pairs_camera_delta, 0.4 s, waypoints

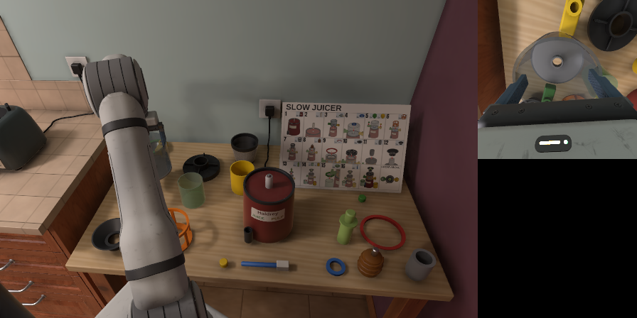R -305 -40 1045, 4 77 64, 98 -14 10, 105. Base. Camera 816, -4 -77 -64

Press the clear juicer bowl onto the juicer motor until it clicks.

position x=+75 y=-37 z=-78 rotation rx=+0.7 ry=+13.0 rz=+11.0 grip=+5 | base forward=+0 left=+0 turn_left=+0.0
